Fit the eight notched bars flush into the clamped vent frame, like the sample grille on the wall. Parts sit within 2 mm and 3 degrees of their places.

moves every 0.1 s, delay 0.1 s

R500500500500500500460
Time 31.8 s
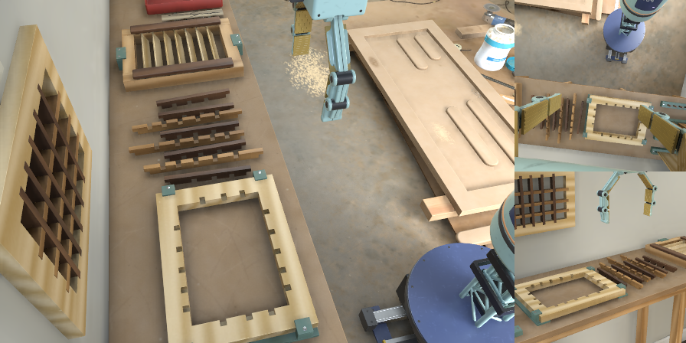C550 R522618401500600500519500402176e613460390

R499500500500500500460
R497500501500500500460
R491504504500500500460
R483511507500500500460
R475521510500500500460
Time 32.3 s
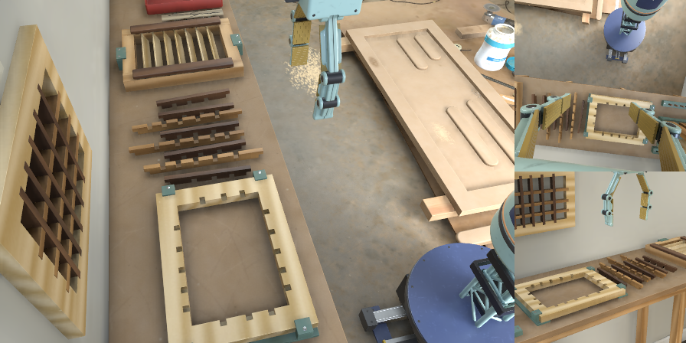C550 R519619403500600500519500402135e611460391

R469529513500500500460
R467536515500500501460
R466539515500500501460
R467539514501500501460
R466539514501500502460
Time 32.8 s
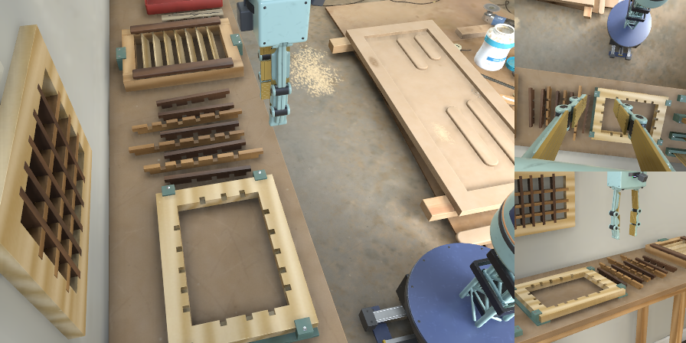C550 R503637410502600499519499402063e590472396

R466540514501500502465
R467540515
R466540515
R466539515
R466539515
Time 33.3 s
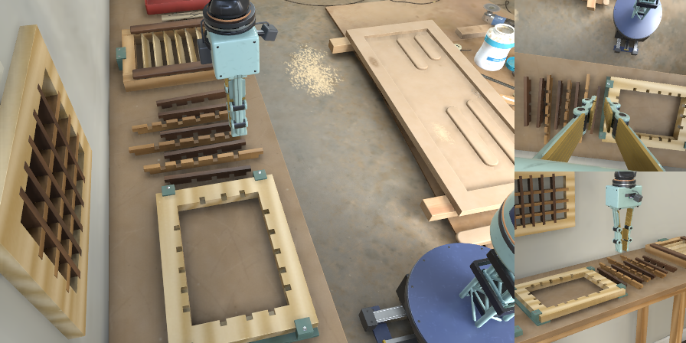C550 R484658418503600500519499402020e568491402

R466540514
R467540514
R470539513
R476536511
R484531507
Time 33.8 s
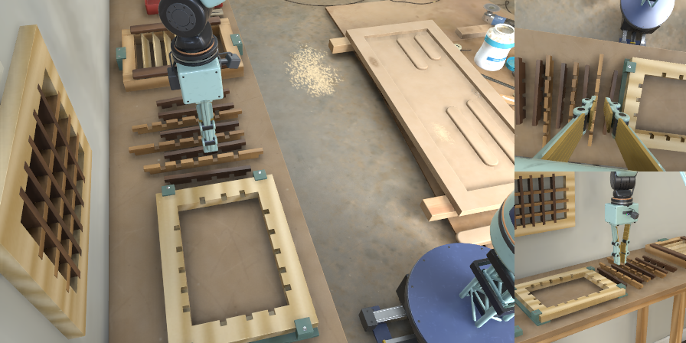C550 R467680425503600500519499402020e550512408

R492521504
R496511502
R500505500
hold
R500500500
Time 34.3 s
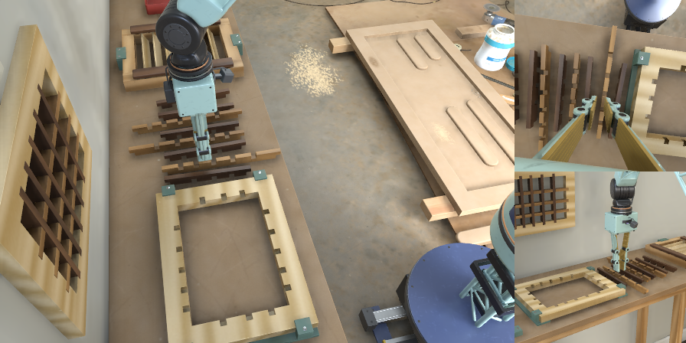C550 R464688427501600500519500402020e545520410

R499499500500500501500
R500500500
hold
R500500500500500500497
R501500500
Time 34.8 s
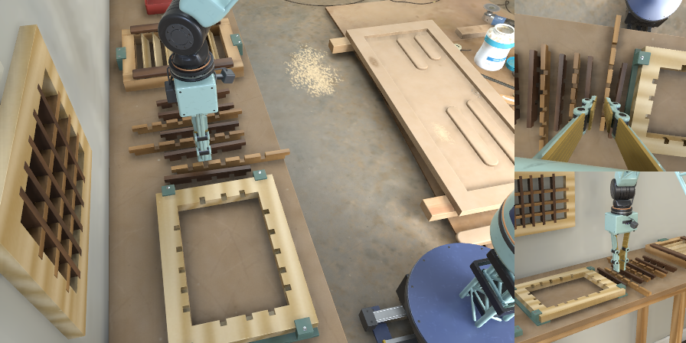C550 R464688427500600500519500402020e545519410

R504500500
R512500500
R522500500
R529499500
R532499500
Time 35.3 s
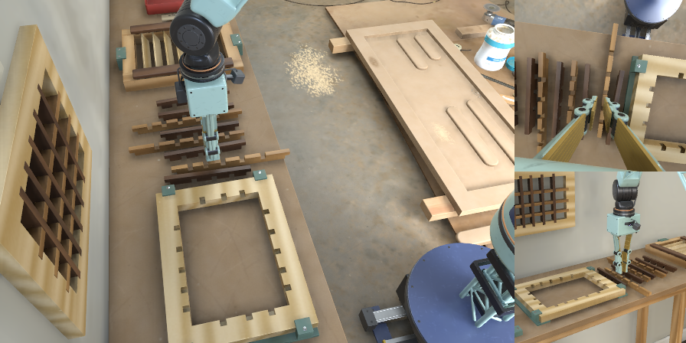C550 R471688427500600500519500402017e547516410

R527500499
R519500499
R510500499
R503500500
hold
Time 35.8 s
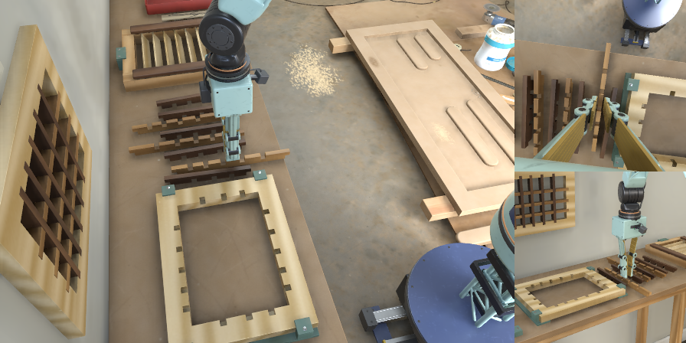C550 R481688426499600500519500402017e552510410

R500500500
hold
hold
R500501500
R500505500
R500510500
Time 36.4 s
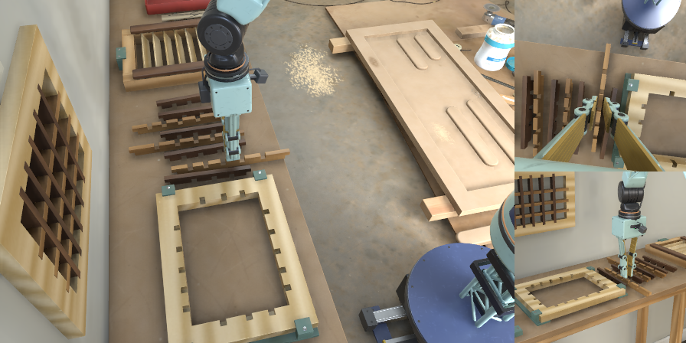C550 R481688426500600500519500402017e552510410

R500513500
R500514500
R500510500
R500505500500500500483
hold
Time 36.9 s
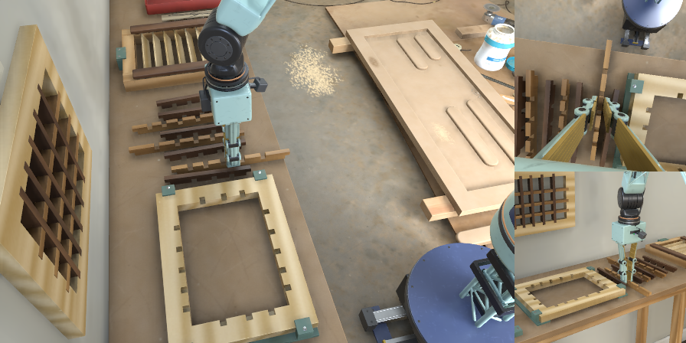C550 R481694426500600500519500402017e549514411

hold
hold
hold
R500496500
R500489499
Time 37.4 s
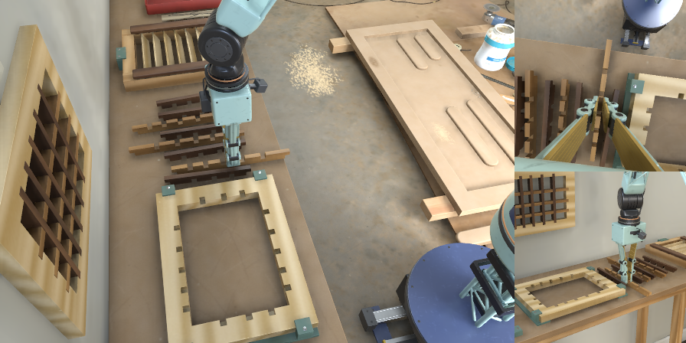C550 R482694426500600500519500402011e549514411

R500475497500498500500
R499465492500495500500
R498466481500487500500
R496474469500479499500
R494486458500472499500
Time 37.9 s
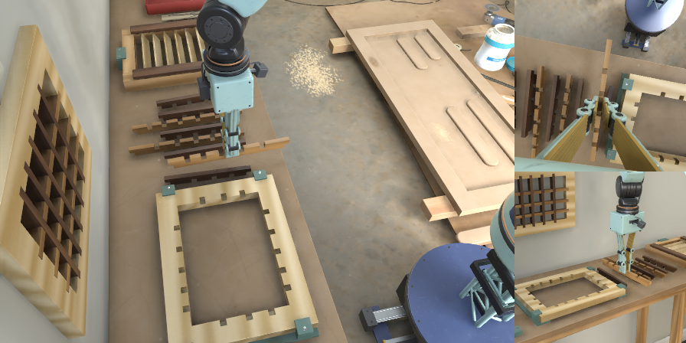C550 R481681422499600500529500404011e555505407

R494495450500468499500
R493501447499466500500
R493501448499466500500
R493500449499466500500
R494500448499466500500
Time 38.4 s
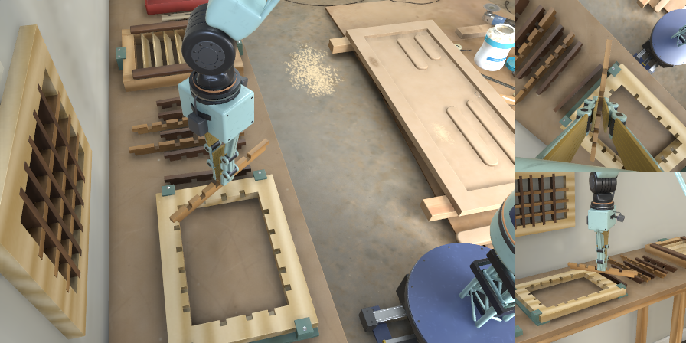C550 R477678396500600501578501437011e554504390

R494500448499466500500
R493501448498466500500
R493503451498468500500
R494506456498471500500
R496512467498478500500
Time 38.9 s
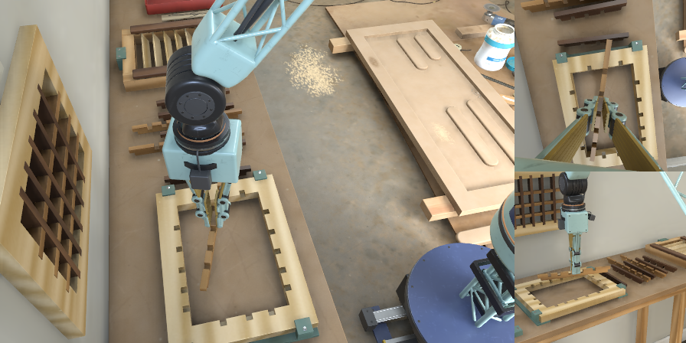C550 R474678368501600501600500497011e552506373

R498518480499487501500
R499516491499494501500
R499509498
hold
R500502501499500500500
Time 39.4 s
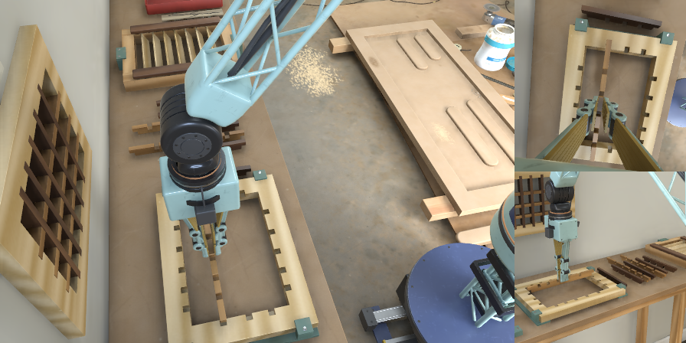C550 R472685358500600501598500520011e549511367

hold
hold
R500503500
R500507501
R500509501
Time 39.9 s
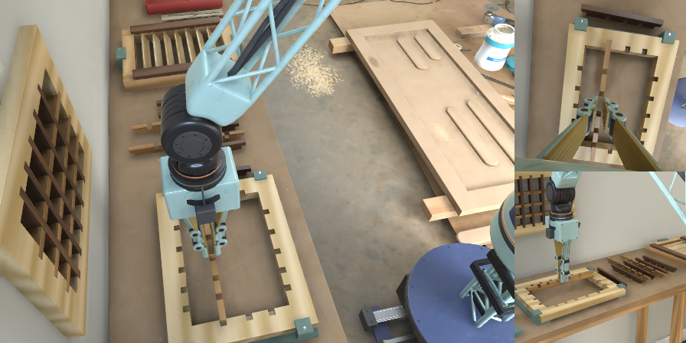C550 R472686358500600500598500520011e549512367

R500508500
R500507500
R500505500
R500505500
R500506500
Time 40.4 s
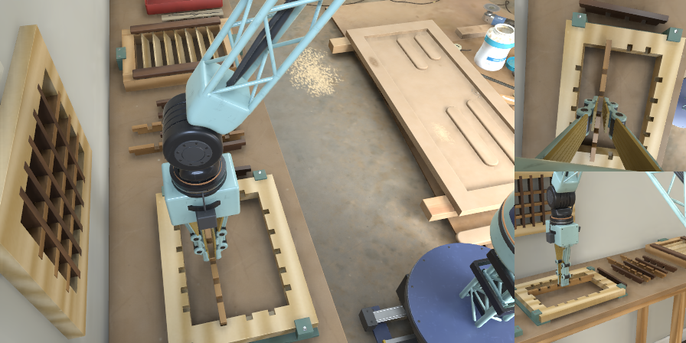C550 R472690358500600500598500520011e547514367

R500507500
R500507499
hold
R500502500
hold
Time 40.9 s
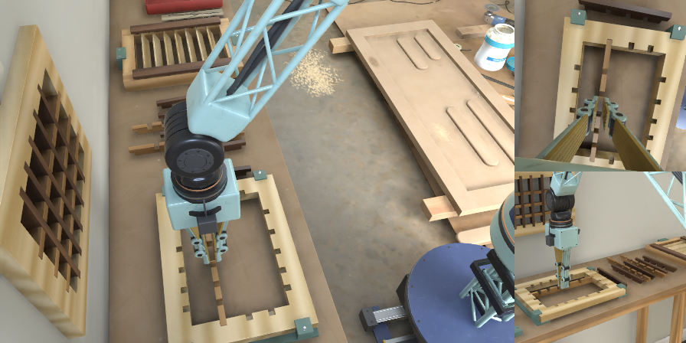C550 R472692358500600501598500520011e546516366

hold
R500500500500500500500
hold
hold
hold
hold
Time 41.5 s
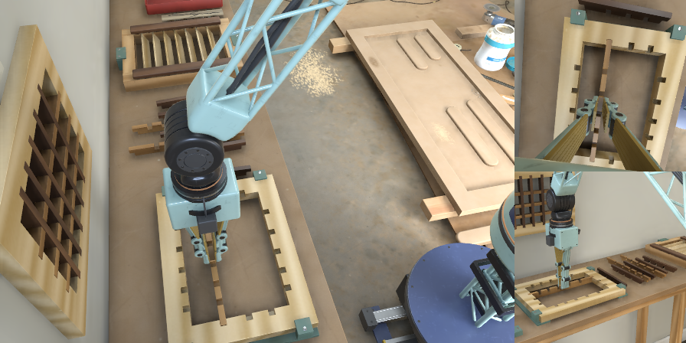C550 R472692358500600501598500520011e546516366

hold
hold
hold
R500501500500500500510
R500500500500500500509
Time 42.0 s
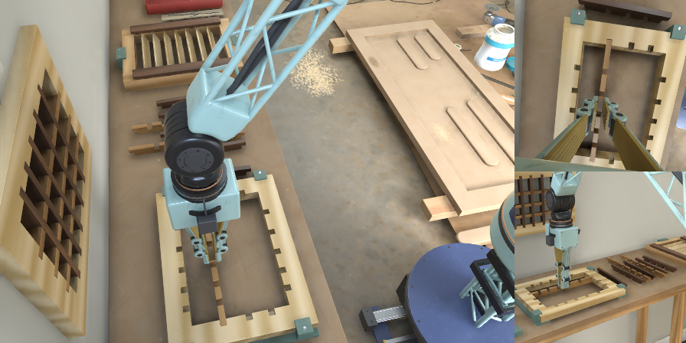C550 R472692358500600501598500520011e546516366

hold
hold
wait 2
R500499500
R500494500
R500487502499501500500
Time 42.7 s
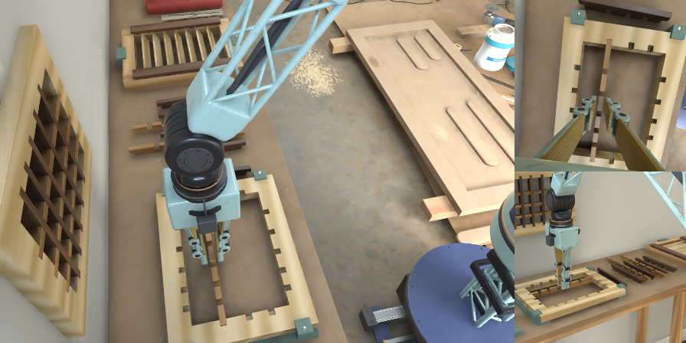C550 R472692358500600501598500520021e546516366

R499476507499503500500
R497472515500507500500
R493479528500515499500
R489491540500521499500
R487498549500526499500
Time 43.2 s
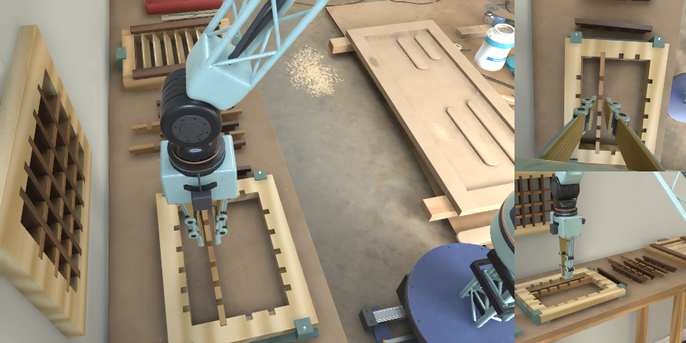C550 R471681365499600500600501508021e550509371

R487499552500528500500
R486501554500528500500
R486501554501528500500
R487500553501528501500
R487500553501528501500
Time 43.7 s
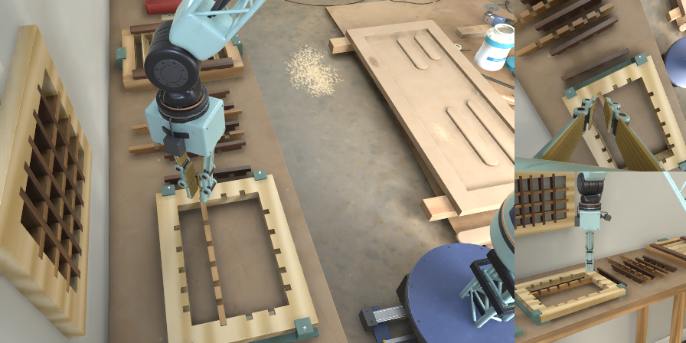C550 R464681393501600499591499458021e547513389

R487500554501528501500
R486501553502528500500
R487500553502527500500
R487501552501527501500
R488503550501526501500
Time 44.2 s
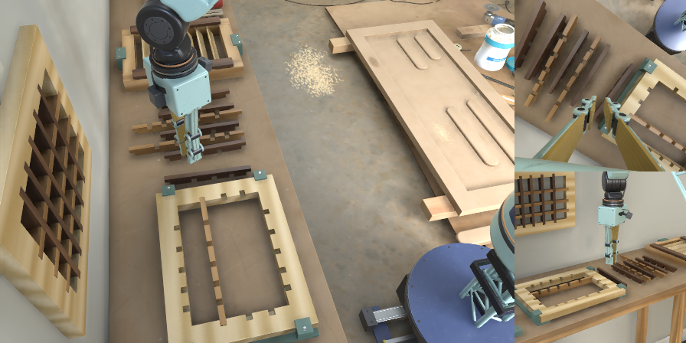C550 R457681422501600499556499417021e544520407

R488506545502524501500
R491512532502517501500
R495517520502510501500
R497515508501504501500
R499508502501501501500
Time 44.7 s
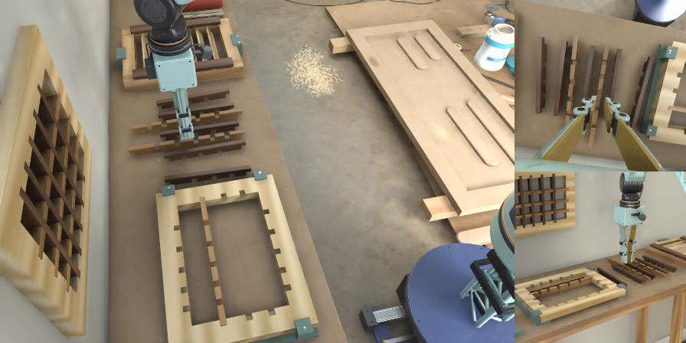C550 R452686443501600499522499402021e542529419

R500504500
hold
hold
hold
R500504500
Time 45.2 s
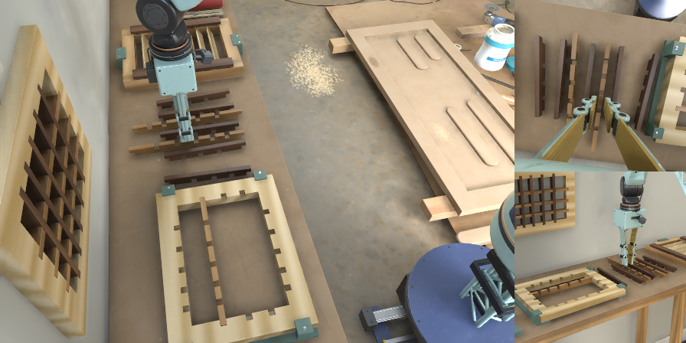C550 R452688443500600500521500402021e541530419

R500510500
R500514500
R500514500
R500510500
R500506500500500500479
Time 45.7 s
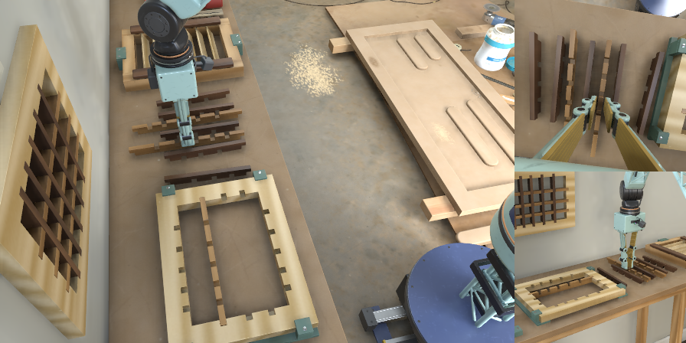C550 R452693443500600500521500402021e539533420

hold
hold
hold
hold
hold
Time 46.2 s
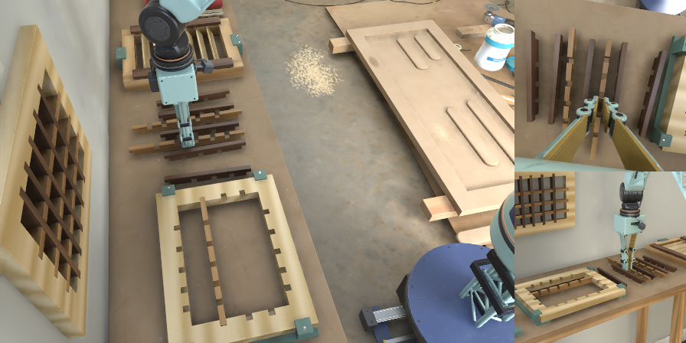C550 R452695443500600500521500402011e539534420

R500499500
R500494500
R500487499
R502473496500502500500
R504463490500506500500
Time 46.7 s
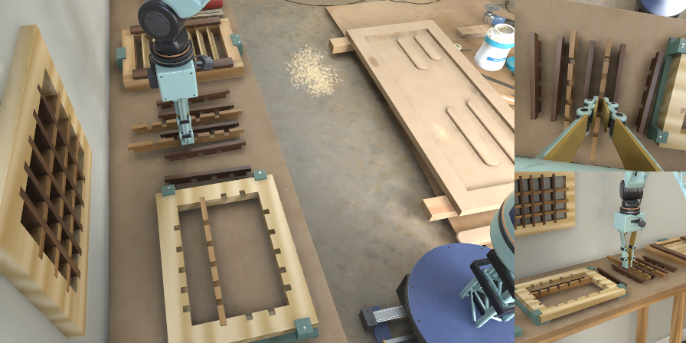C550 R452691443500600500520500402011e540532420

R509465478500512499500
R514477465500519499500
R518490454500524498500
R521496449500527498500
R521500447499528499500
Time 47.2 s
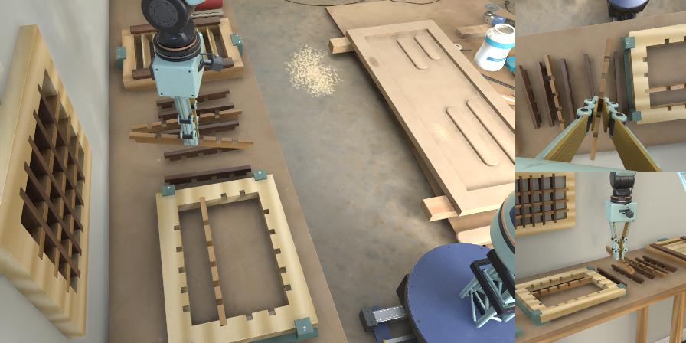C550 R458678426499600501488501401011e547517410

R522500447499528499500
R522499448498528499500
R521500448498528499500
R521500448498528499500
R522500446499529498500
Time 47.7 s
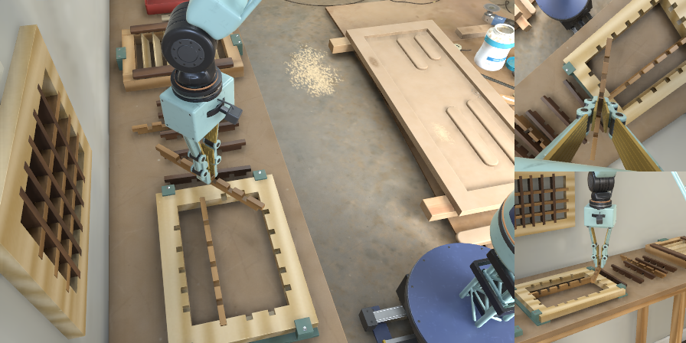C550 R470677397499600501438500421011e551508393

R521501447499528498500
R521501448499528499500
R520502450498527499500
R519505453498525499500
R514512464498519499500
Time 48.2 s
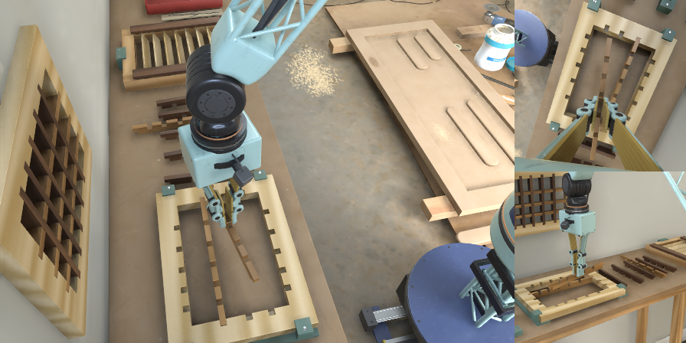C550 R481678369499600501407500464011e555502375

R510518477499513500500
R504516489499507500500
R501511497
hold
R500501500
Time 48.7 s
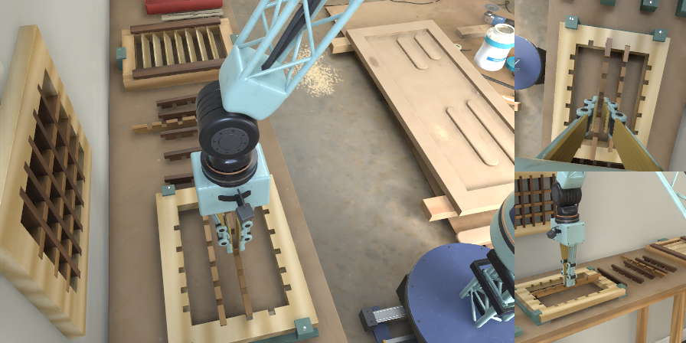C550 R485685360500600501402500480011e554505368

hold
R500500500
R500501500
R500504500
R500507501
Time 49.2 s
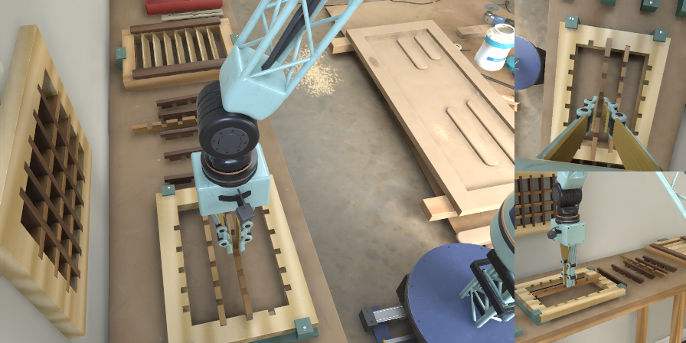C550 R485686360500600500402500480011e554505368

R500509501
R500508500
R500507500
R500505500
R500505500
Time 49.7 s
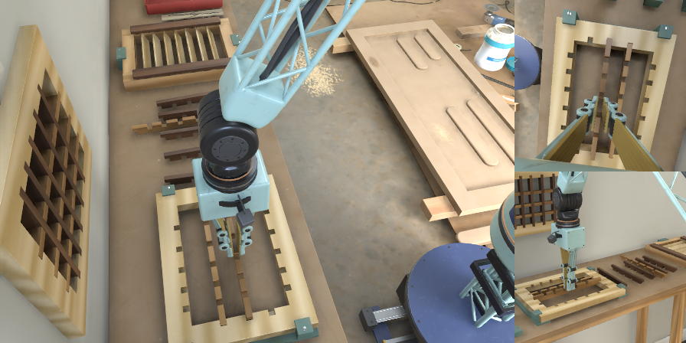C550 R485690361500600500402500480011e551508368

R500506500
R500507500
R500506500
R500503500
hold
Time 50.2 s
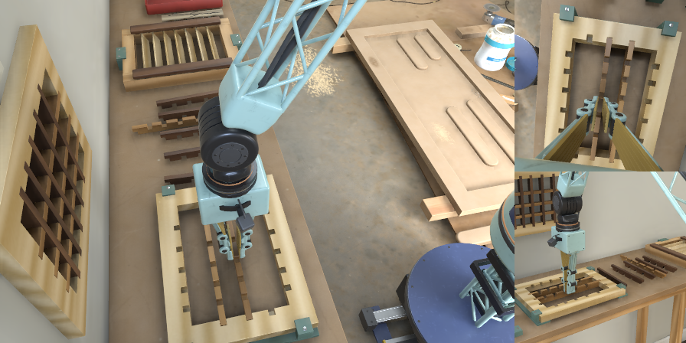C550 R484693361500600500402500480011e550510368

hold
R500502500500500500510
R500502500500500500509
hold
hold
R500496500
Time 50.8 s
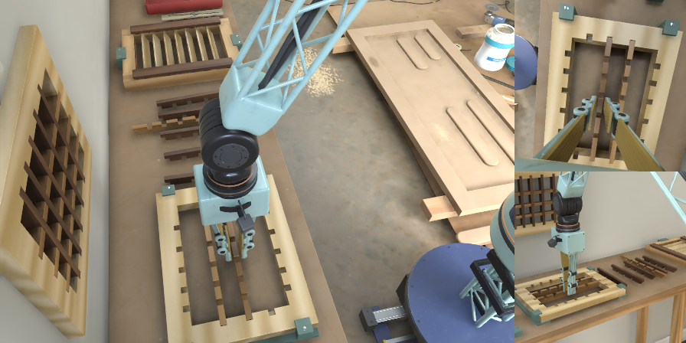C550 R485693361500600500402500480020e550510368

R500491500
R499483502500501500500
R498473507500503499500
R494473517499507499500
R490482529499512500500
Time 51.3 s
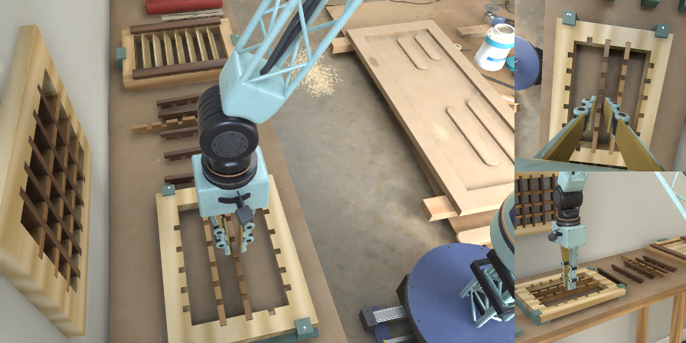C550 R484686362500600500402500482020e553506369

R486493540500517500500
R483498548500521499500
R482500551500522500500
R482501551501522500500
R483500551501522500500
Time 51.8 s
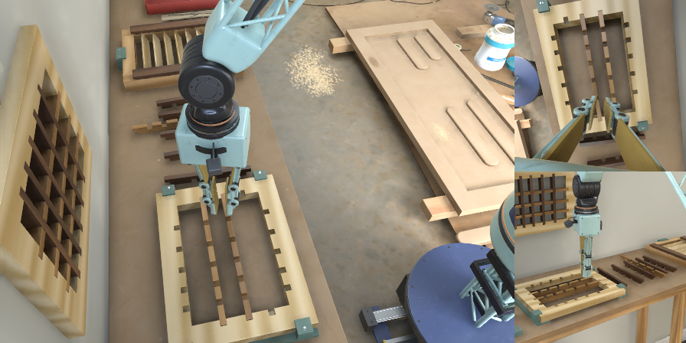C550 R477681384501600499401501514020e552506384

R482501552501521501500
R482501551501521501500
R483499550502522501500
R482500551502522501500
R483501551501522501500
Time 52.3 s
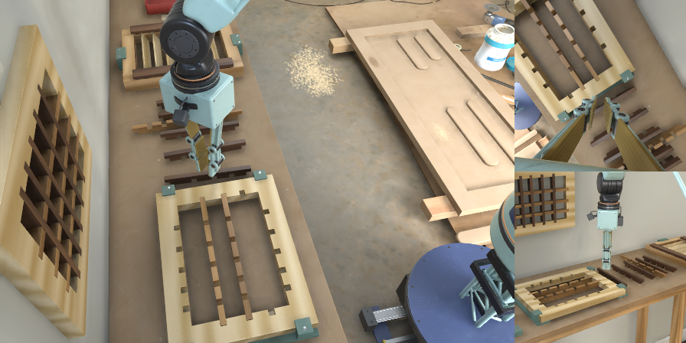C550 R467681411501600499415501553020e549512401

R482501551501521501500
R482500551502521501500
R482500551502522501500
R482500551502522501500
R483502549501521501500
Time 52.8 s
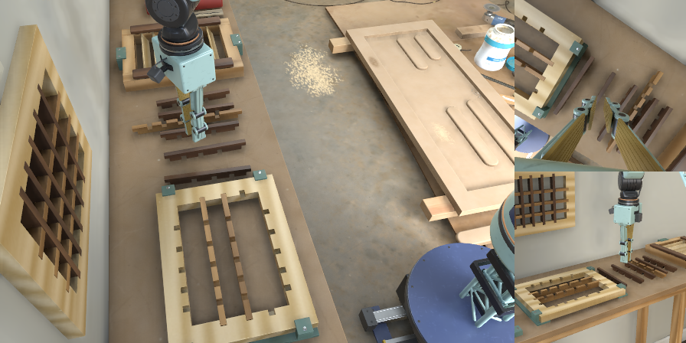C550 R458681439501600499444501583020e546521417

R484504547501520501500
R487509539502516501500
R490515526502511501500
R494517514502506501500
R498513505
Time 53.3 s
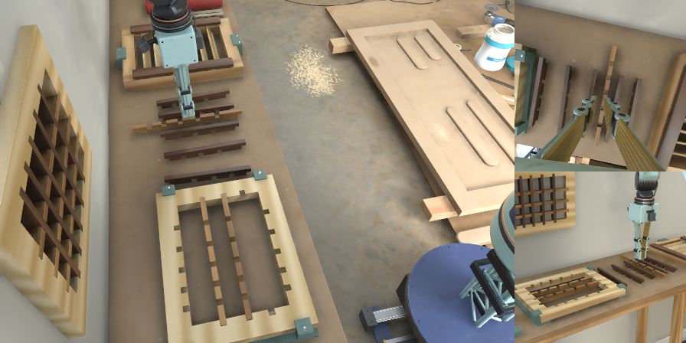C550 R451684462501600499475502597020e542534430

R499506500501500502500
hold
hold
hold
hold
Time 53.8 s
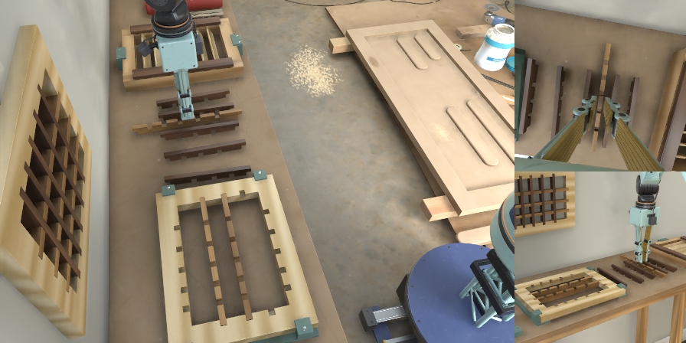C550 R450688463500600499476500597020e541536431

R500506500
R500511501
R500514501
R500513500
R500510500
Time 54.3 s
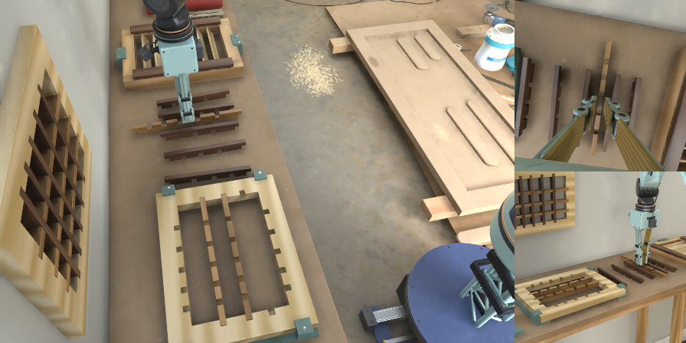C550 R450692464500600500476500597020e540538432

R500506500500500500480
hold
hold
hold
hold
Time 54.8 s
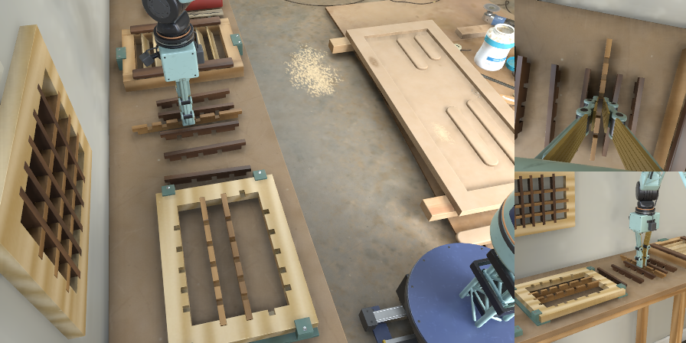C550 R450695464500600500476500597011e540540432

R500495500
R500487499
R502473496500499500500
R504464492500496500500
R509466480500491499500
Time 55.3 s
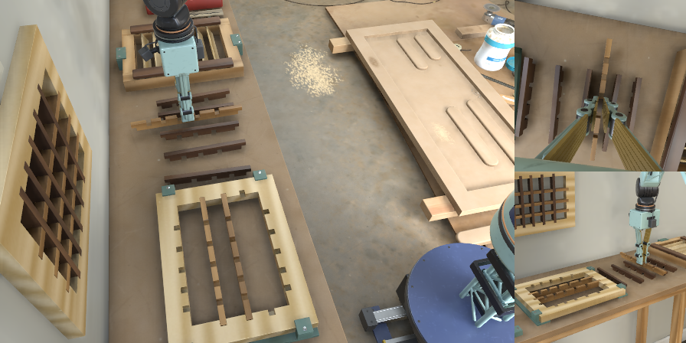C550 R450689463499600500476500597011e542535431

R515476467500486499500
R519488457501482499500
R522495452500479498500
R523500450499478498500
R524501450499478498500
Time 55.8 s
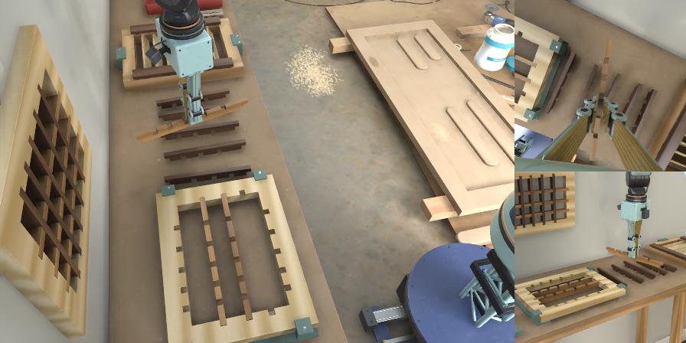C550 R458678445498600501450498586011e548518419

R523500450499478498500
R523500449499478498500
R523500449499478498500
R523500449499478499500
R523500450498478499500
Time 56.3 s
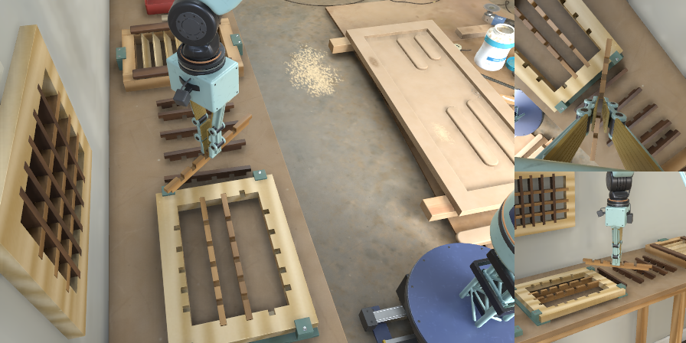C550 R471678417499600501419498558011e552508403

R523500450498478498500
R523499450499479498500
R523500449499479498500
R523500449499478499500
R523500450499478499500
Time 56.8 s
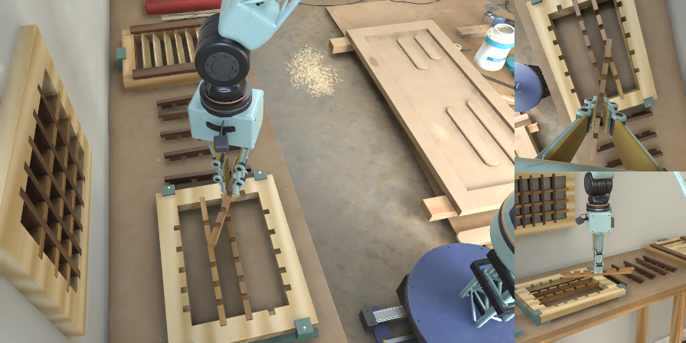C550 R483678389499600501402499520011e557500386

R522503452498479499500
R520506456498481498500
R514512467498486498500
R509517478499491499500
R504516490
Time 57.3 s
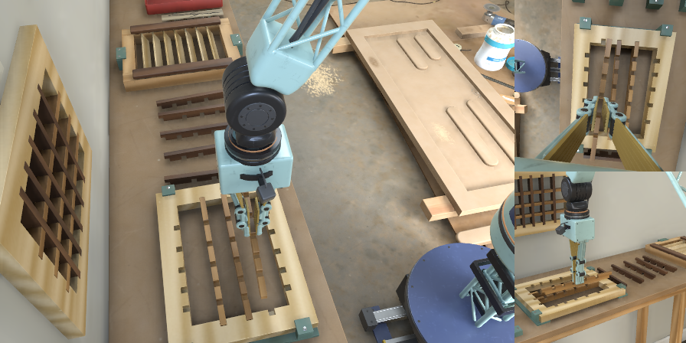C550 R494680365500600501401500484011e560498371

R502510497499499500500
R500504501
hold
R500500500
hold
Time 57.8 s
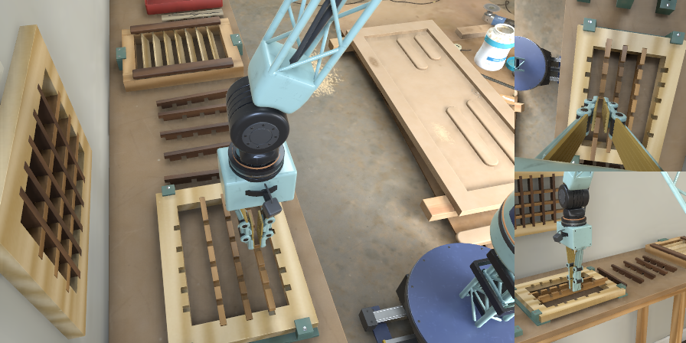C550 R495685363500600500402500480011e557501369

R500501500
R500504500
R499507500
R499509499
R500508500
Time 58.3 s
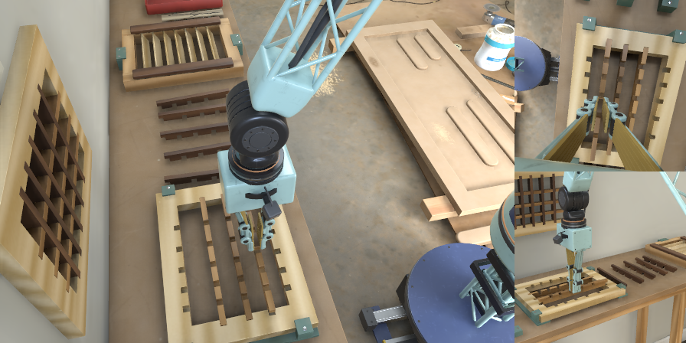C550 R495687362500600501402500481011e556502369

R500507500
R500505500
R500505500
R500507500
R500507500
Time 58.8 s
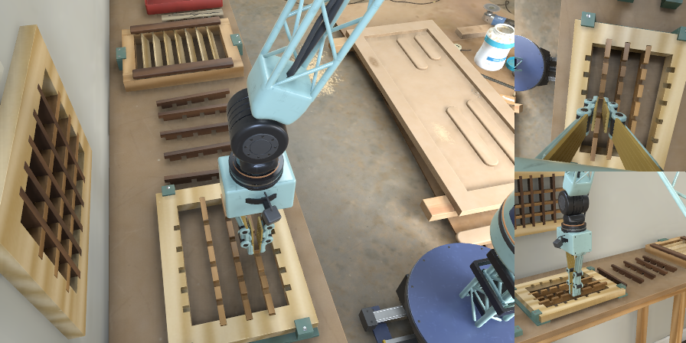C550 R495691362500600500402500480011e554504369

R500506500
R500503500
hold
hold
R500500500500500500500
